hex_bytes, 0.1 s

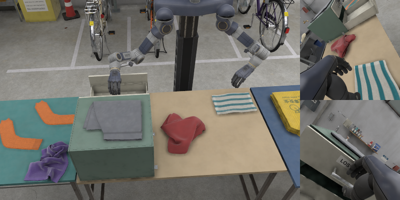R -219 1132 1185, 3 85 -53, 6 -53 -85, 30, tips 15 25 124, 21 70 125, 4 70 125, -12 70 122, -28 72 109. L 555 1179 1323, 0 100 1, 91 0 42, 60, tips 15 -10 125, 21 -84 126, 4 -84 125, -12 -86 122, -28 -87 109. Base. Camera 2181, -2 71 70, 100 2 0

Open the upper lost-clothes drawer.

80380484F800800800AE3800800800800800800800800800800800800800800800800800800800800800607800800800800800800800800800800800800800800800800800800
